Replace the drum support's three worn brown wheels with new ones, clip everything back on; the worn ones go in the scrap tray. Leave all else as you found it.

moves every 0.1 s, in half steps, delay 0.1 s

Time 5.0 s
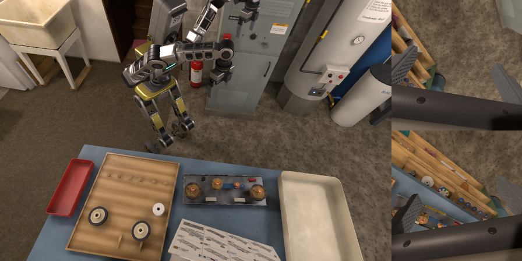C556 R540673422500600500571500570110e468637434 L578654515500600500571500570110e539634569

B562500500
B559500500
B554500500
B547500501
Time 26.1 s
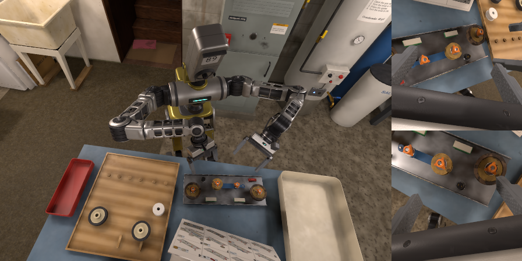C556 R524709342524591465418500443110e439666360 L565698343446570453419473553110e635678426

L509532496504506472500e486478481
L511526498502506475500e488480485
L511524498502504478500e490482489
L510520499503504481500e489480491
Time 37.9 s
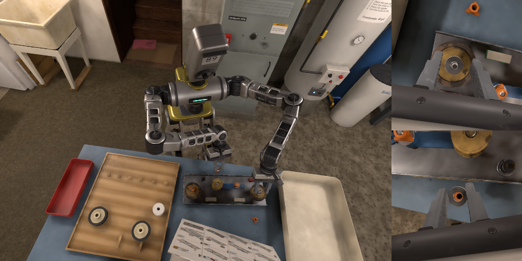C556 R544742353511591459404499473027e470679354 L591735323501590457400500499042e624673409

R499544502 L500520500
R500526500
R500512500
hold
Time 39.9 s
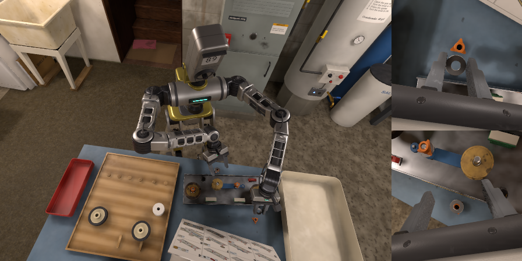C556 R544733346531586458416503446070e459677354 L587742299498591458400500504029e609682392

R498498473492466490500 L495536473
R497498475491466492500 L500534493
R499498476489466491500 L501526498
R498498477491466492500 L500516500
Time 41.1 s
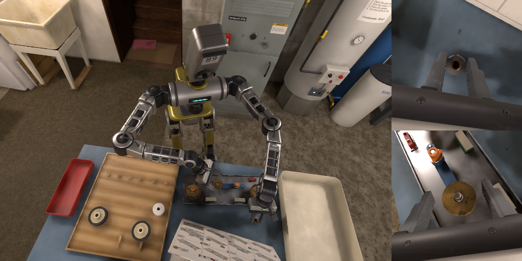C556 R543738332567571477468500405070e436688356 L586751293498591458400500505029e600690387

R500512500
hold
R500500500
hold
R500500500500500500472 L500500500500500500513
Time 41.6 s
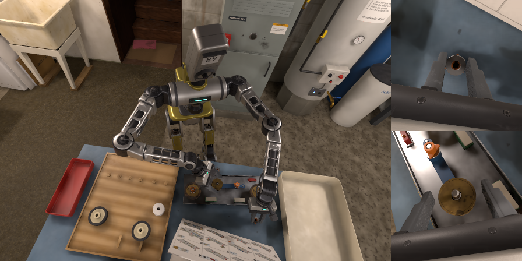C556 R543741332567571477468500405070e436690356 L586751293498591458400500505029e600690387

R500500500
hold
hold
R500490500 L500492500
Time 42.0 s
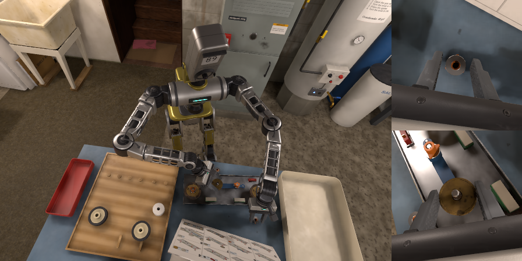C556 R543741332567571477468500405052e436690356 L586751293498591458400500505042e600690387

R500474500 L500478500
R500456500 L497458501
R497440501500502500500 L493442503500502500500
R477442495500508500500e479464511 L477438509500506500500
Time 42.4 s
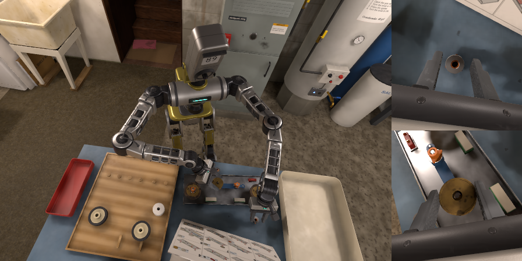C556 R543735332567571477468500405052e435688356 L586746293498590457400500505042e601687387

R444464488500518500500 L453444518500514500500
R416486483500526500500 L431460527500520500500e506464509
R400496479500532500500 L413478533500522500500
R392498479500534500500 L405492537500524500500
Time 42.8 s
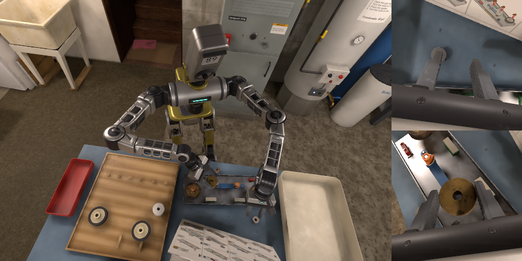C556 R532727330564571469456500410052e426683361 L576734297494590458401500515042e602679389

R391498478500534500500 L403498538500526500500
R391498478500534500500 L403496538502526501500
R390500480502536501500e438502558 L403496538502526501500
R390500480502536501500 L404496539500526500500
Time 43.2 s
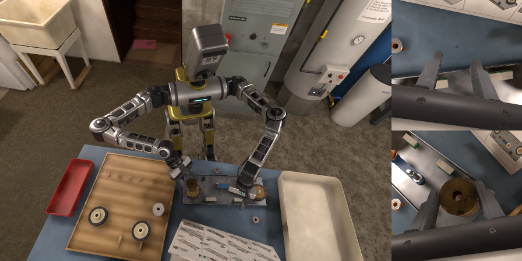C556 R507726325554570453434500425052e409685372 L555733305486590460406500533042e601676389

R390498480500534500500 L404496539500526500500
R390498480500534500500 L405496537500526500500
R388498479499536502500 L404496539500526500500
R390500480499536502500 L405496537502526501500
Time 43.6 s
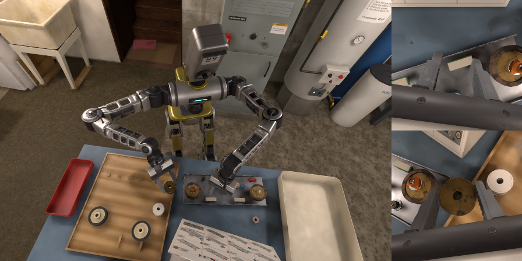C556 R482726321539570441416501445052e397687386 L534732314479590463414501551042e595675386

R389500482500536500500 L408496537502524501500
R389498482502534501500 L423502532500520500500
R389498482500534500500 L447506521500514500500
R389498482500536500500 L472516511500508500500
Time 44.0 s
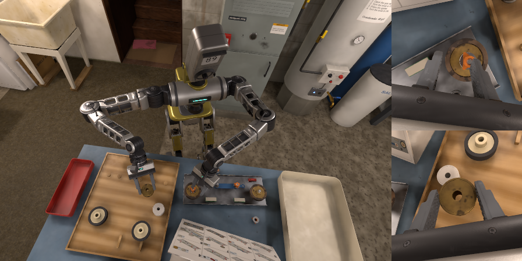C556 R457726317522571433405500470052e390690399 L514731322473591468425501566042e586674383

R389498482500536500500 L490526505
R388498483500536500500 L499524502
R388498483500534500500
R388498483499534502500
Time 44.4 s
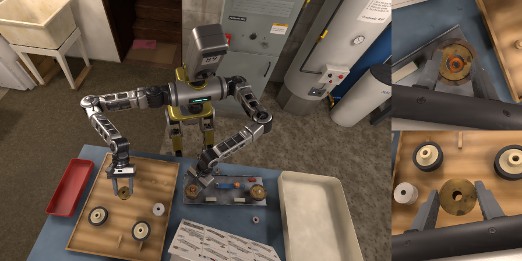C556 R432725313503571429400501497052e387692409 L510736324471591469427501569042e584677382

R386498485501536503500e498510515 L500500500e500498500
R388498486502536501500 Le499494502
R389496484500536500500
R388500486500534500500
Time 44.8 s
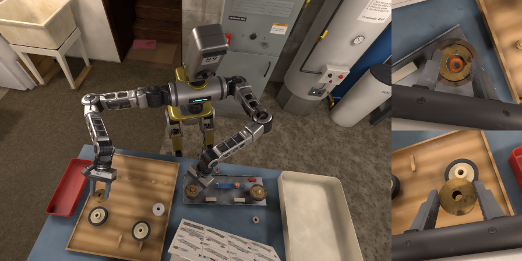C556 R407725310484571431403500523052e386693412 L510736324471591469427501568042e584676382

R393498487499534502500
R409498490499530502500
R438498494500520500500
R465498495500510500500
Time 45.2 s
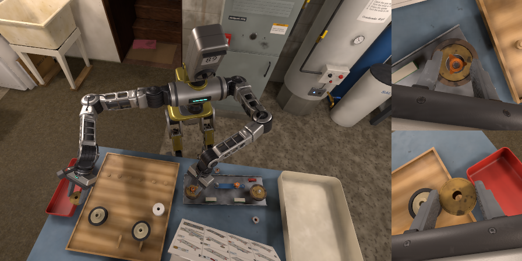C556 R384725307467571438412500547052e386693411 L510736324471591469427501568042e584676382

R488498497499504502500
hold
hold
hold
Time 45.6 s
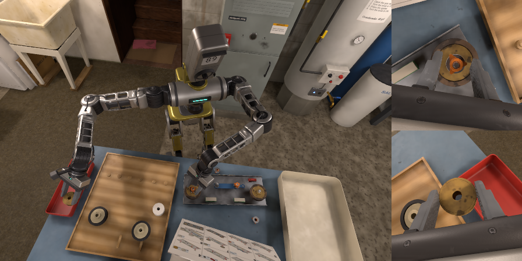C556 R379724306464571439414500551052e386693411 L510736324471591469427501568042e584676382

hold
hold
R502500501
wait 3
L500500500500500500460
L500500500500500500460
L500500500500500500460
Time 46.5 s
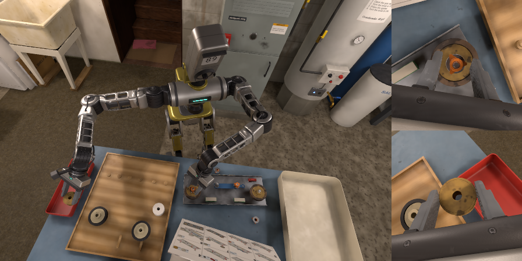C556 R380724307464571439414500551052e386693411 L510736324471591469427501568040e584676382

hold
R493502500 L500494500
R478510501 L500484500
R456522503 L500474504499502502500
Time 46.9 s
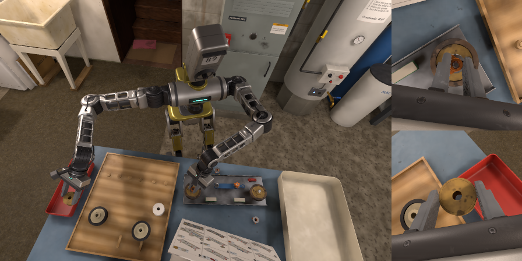C556 R379725307464571439414500551052e386693411 L510736324472591469427501569018e584676382

R431532504 L499468516499504502500
R425548502 L497488538500510500500
R442562501 L494516570500518500500
R468566501 L493536593500524500500
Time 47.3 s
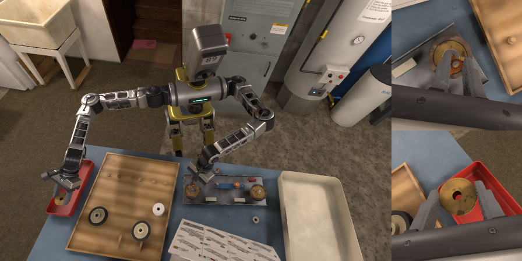C556 R366732307464571439414500551052e386693413 L510731328470590470430501571018e587673384

R487564501 L494544600503526499500
R497552501 L492544599503526499500
R502534501 L492544595502526501500e522506507
R502518501 L495544572500520500500
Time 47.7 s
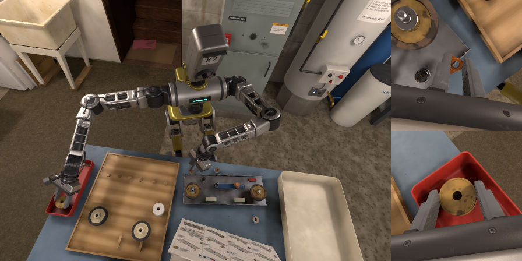C556 R362746307464571439414500551052e386693411 L508740349465590476445501583018e594675386

L497548538500510500500
L499544513
L500532504
L500518500
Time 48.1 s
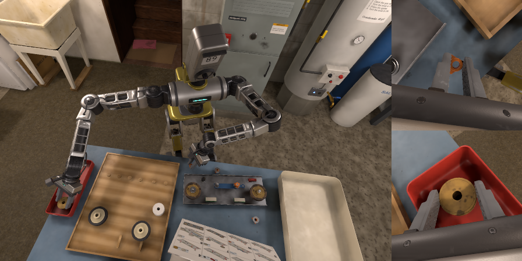C556 R362748307464570439414500551052e386693411 L508750359462590480453500588018e595678386

hold
hold
R500502500501500498510 L500500500500500500524
hold
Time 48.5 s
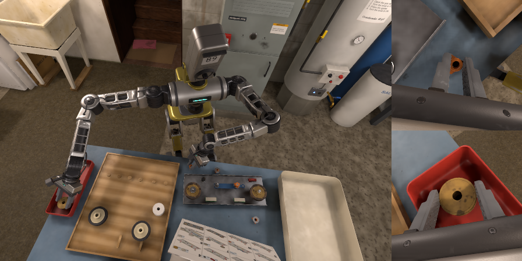C556 R362748307464570439414500551052e386693411 L508752359462590480453500588018e595679385

hold
hold
R500496500 L500498500
R500482500 L500484500
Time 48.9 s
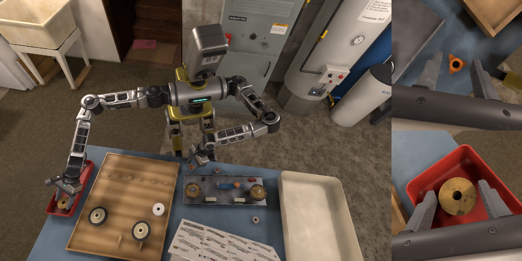C556 R362748307464571439414501551062e386693411 L508752360462590480453500588042e595679385

R503466499 L500464500
R515454498500496500500 L501444498
R535454496500490500500e500504512 L501432491501498498500
R570470494499482502500e500506512 L502432471501492498500
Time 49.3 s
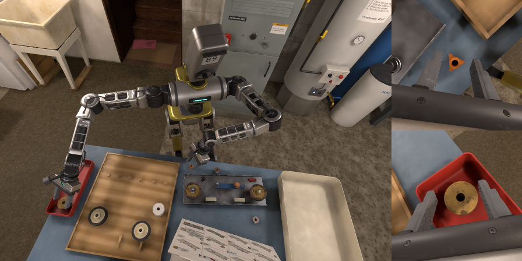C556 R363742307465571439413500550062e386693412 L508745359462590479453500588042e596675387

R600490492500474500500e500504507 L503440443500486500500
R612500491500472500500e501502498 L506462416500480500500
R614502492500470500500 L506484400500474500500
R616500493500470500500 L507494391500472500500
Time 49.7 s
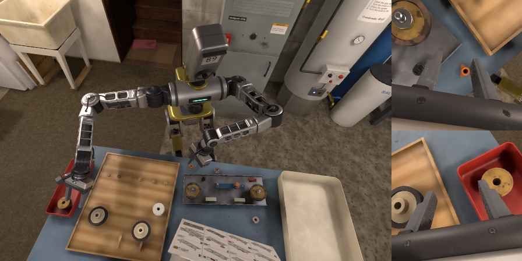C556 R383738306476571433406500534062e386694413 L508732347465591476444500583042e594671387

R616500493500470500500 L507498396499474502500
R614502492501470498500 L507510422499480502500
R616500493501470498500 L504524453498486499500
R616500493500470500500 L502534478
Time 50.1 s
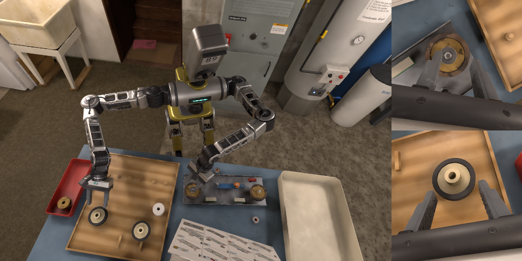C556 R408738304492571430401500512062e387693409 L510732326469591471430499571042e586675383

R615500494500470500500 L500534493
R615500494500470500500 L501522498
R615500494500470500500 L500506500
R615500494501472498500e524488447 Le498500499
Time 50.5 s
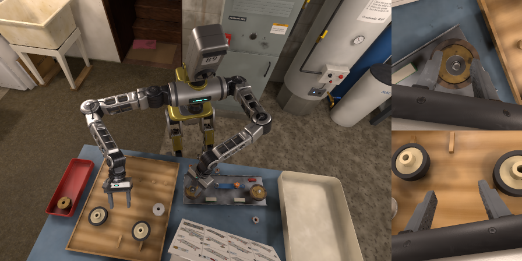C556 R434738302508571430401500489062e389692400 L510738323471591469428500569042e584678382

R614500496501472498500e528486444
R610498494498470499500e529490447
R602502496500472500500e533492448
R572506498500482500500
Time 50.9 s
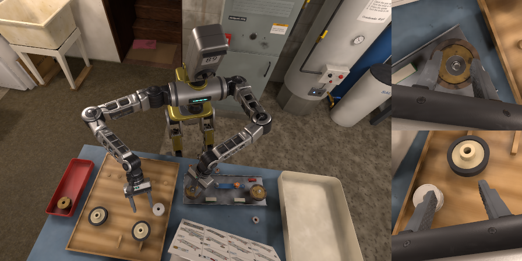C556 R460738301523571433406500467062e396690388 L510738323471591469428500569042e584678382

R540508500500490500500
R514506500
R503502499
hold
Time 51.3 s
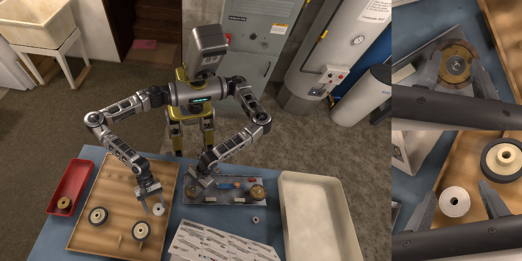C556 R470739301529571436409500458062e400689382 L510738323471591469428500569042e584678382

hold
R500500500500500500508 L500500500500500500475
hold
hold
hold
